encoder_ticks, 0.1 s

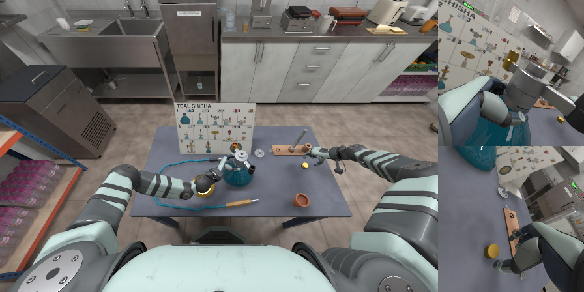R joints 95 57 21 58 -16 -40 -89, 504 -479 784, 0 0 -100, 73 69 0, 31, tips 12 9 104, 13 69 105, 6 36 63, -8 34 55. L joints 60 23 57 97 -46 24 -39, 456 -97 847, 9 -97 -22, -100 -10 0, 50, tips 13 -11 105, 17 -71 105, 3 -77 106, -11 -87 102. Torso joints 737. Base. Head 0 55. Camera 128 -2 1459, 57 0 -82, 0 -100 0
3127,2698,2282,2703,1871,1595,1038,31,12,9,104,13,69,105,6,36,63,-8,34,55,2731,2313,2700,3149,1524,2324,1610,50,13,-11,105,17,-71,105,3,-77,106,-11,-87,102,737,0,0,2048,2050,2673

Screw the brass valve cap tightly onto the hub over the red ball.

3083,2693,2306,2684,1852,1603,1041,31,12,9,104,13,70,105,6,36,63,-8,34,55,2728,2311,2697,3150,1520,2321,1604,36,9,-37,99,18,-55,103,4,-67,105,-11,-82,103,736,0,0,2048,2050,2673
